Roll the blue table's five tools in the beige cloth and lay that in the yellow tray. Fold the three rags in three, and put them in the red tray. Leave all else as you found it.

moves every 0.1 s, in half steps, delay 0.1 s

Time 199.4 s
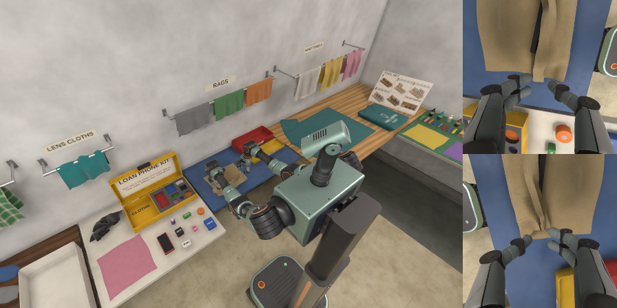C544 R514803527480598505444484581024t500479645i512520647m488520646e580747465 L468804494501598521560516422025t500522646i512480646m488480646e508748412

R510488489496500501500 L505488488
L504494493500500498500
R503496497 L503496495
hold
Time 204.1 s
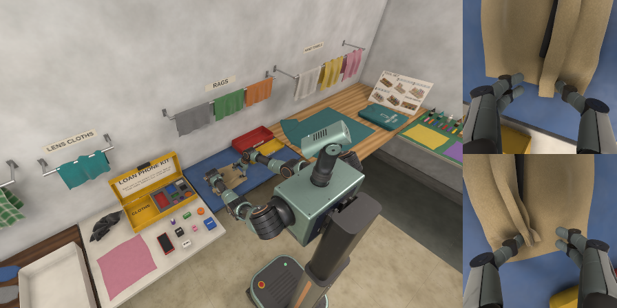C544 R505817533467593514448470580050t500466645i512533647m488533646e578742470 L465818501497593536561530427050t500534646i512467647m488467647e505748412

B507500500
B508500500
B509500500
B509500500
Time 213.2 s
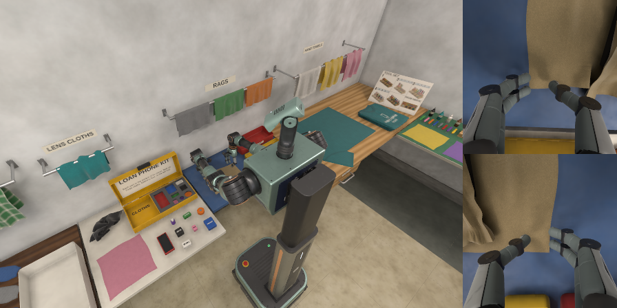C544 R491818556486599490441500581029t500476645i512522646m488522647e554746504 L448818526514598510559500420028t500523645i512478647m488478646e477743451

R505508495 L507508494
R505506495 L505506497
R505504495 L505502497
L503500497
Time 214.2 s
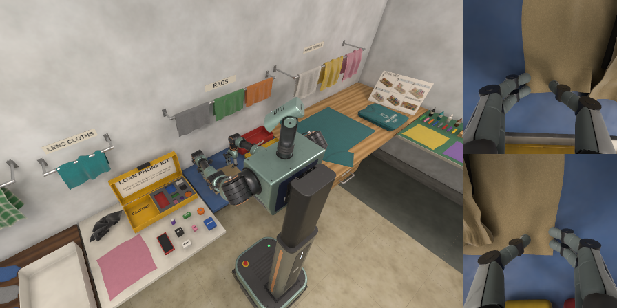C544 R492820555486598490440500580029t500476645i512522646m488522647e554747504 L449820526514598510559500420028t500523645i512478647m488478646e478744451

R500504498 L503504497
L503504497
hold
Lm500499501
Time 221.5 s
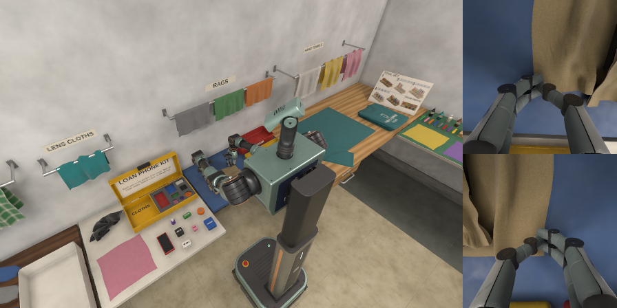C544 R492820555485599491440498580000t500498645i512504646m488504645e554747503 L449820526513599511560501420000t500503645i512497647m488497645e479745451

R505500495506502499500m500520502 L505500495501500506500t500520501i500485500m500479502
R505500495506500499500t500485501i500514501m500519501 L505500495501498506500t500518501i500485500m500479502
R503500495506500499500m500515501 L505500495501498506500t500512501m500487501
R503500495506500499500t500495500 L505502495501500506500t500509501m500492501
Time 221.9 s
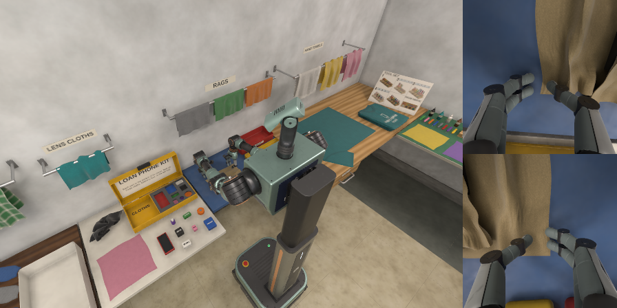C544 R492821554486599495441496581027t500478645i512520646m488524646e555749500 L450820526509599512560504420027t500523644i512480646m488476646e481748449

Rm500500501 L505502497501500504500t500507501m500499500
R503500497502502501500t500496501m500496500 L505502495500500502500m500502500
R501500498t500496501m500495500 L503502497500500502500m500503500
R501500498502500500500 Lt500503501
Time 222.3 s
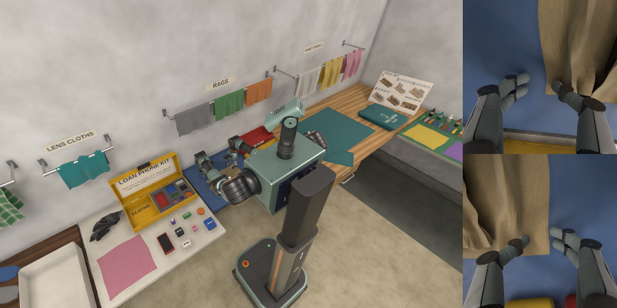C544 R492820554486599498442494581032t500475645i512524647m488526647e555751498 L450820525506599513560506421035t500528645i512476646m488474646e483749448

Rm500498500 Lt500502502
Rt500497501 Lt500501502m500501500
hold
Lt500500501
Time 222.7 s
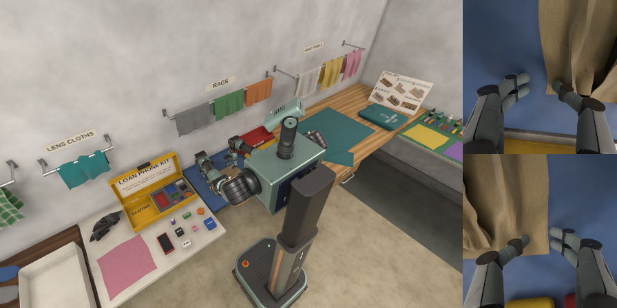C544 R492820554486599498441493581032t500475645i512524647m488524647e555751498 L450820525506599512560506420034t500527646i512476646m488476647e483749448

Rt500497501
Lt500500501
Rt500497502 L501506498
Lt500499500
Rt500499501 Lt500498500
Rt500504499i500497500m500496500 L500506500502500501500t500494498i500502499m500503499
Rt500502499i500499500m500498500 L499504502505500503500t500491498i500505499m500505499
R500502502500500502500m500499500 L495504505507498504500t500491498i500506499m500506499
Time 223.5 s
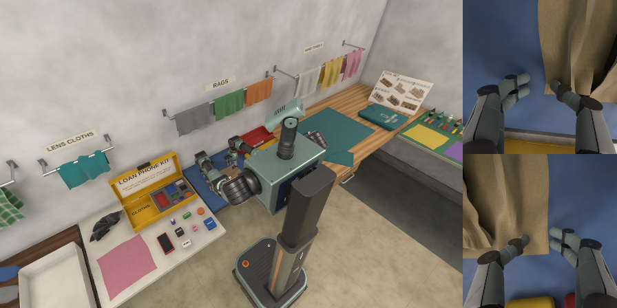C544 R492820554487599498441494581029t500476645i512522646m488522647e555751498 L450820526505599514560508421024t500520644i512479646m488479646e483749448

R499500504503500503500 L492502508508498506500m500505499
R498500507 L489500513510500508500t500506502i500498501m500498501
R495500505 L488498517510500508500t500509502m500496501
R496500507t500501501 L484500520t500510502
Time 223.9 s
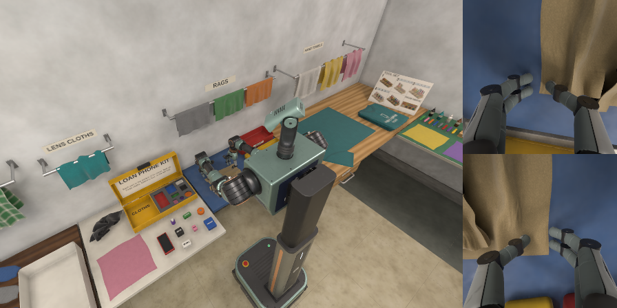C544 R492820555485599499441492581029t500476645i512522647m488522647e555750499 L447820529500598520560516422027t500523645i512479646m488479646e484750448

R496500507 L484502520t500507502
R496500507 L484504518
R497500505 L487506515t500502501
R497502503 L490506511t500500501
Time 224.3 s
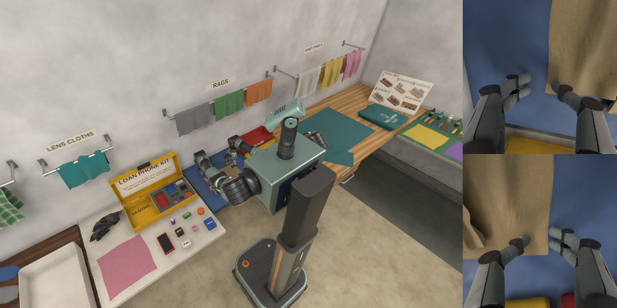C544 R491820556485599499441492581029t500476646i512522647m488522647e554748501 L444819533500598520560516422032t500527646i512478646m488478646e479743452

L493506506
Lt500498500
Lt500498500
Rt500501499 Lt500498500
Lt500498500
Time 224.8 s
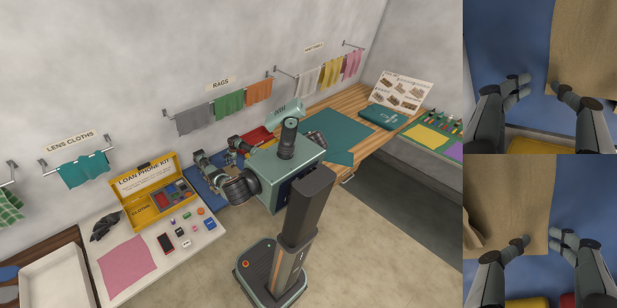C544 R491820557486599499441492581029t500476646i512522647m488522647e554748501 L443819534500598520560516422030t500525646i512478646m488478646e478741453

R500500500 Lt500498500
R500498500 L501502498
R500494500 L501498498
R500488500 L501490498
R501482498 L503484497
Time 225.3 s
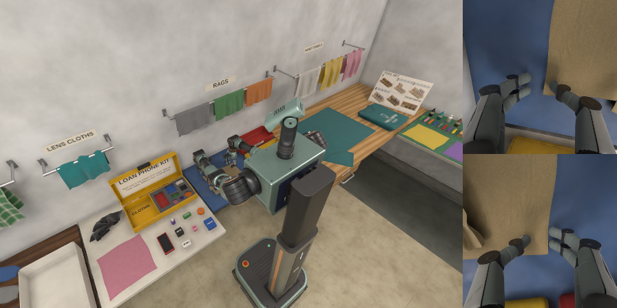C544 R490820557485599499442492581029t500477645i512522647m488522647e554748501 L443819534500598520560516422028t500523646i512478646m488478646e478742453

R503484495t500499500 L506484492498500499500
R502492493500500498500 L509490487493500498500
R504498493499500496500 L512494483493502496500
R504498493497500497500 L518498479491502496500
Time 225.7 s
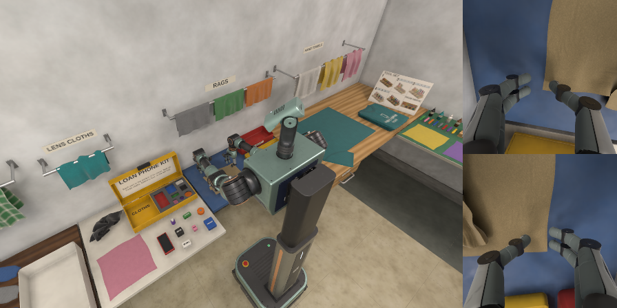C544 R491818556487599499441493581029t500476645i512522647m488522647e554749500 L445817532502599517560512421028t500523646i512478646m488478646e479743452

R504498493497500497500 L519500477490500494500
R504498493499500496500 L517500477490500494500
R504500493 L512502483
R505504495 L507506488496502499500
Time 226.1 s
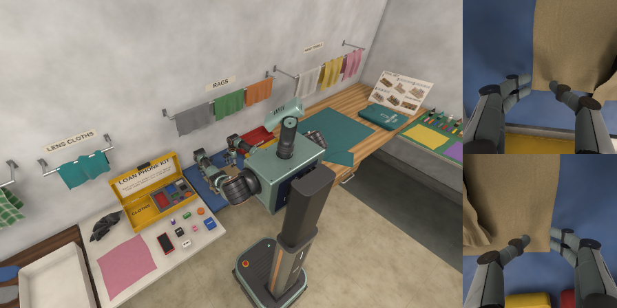C544 R491818555489599498441495581029t500476645i512522647m488522647e553748500 L448818528506599511560505420028t500523646i512478646m488478646e480745452

R503506497 L506508492
R503506497 L503506495500500500500
hold
hold
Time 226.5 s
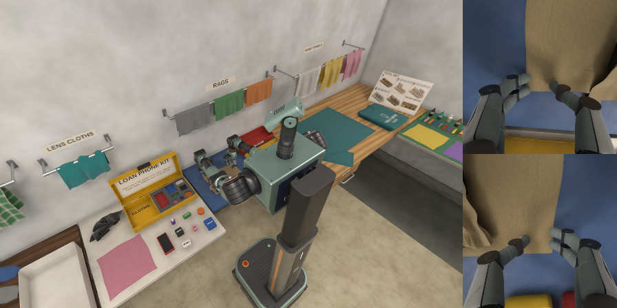C544 R492820555489599498441495581029t500476645i512522647m488522647e554749500 L448820527506599510560504420028t500523646i512478646m488478646e480745451

hold
hold
R501500498 L501500498
R500502498 L502504500
R500504498 L502504500
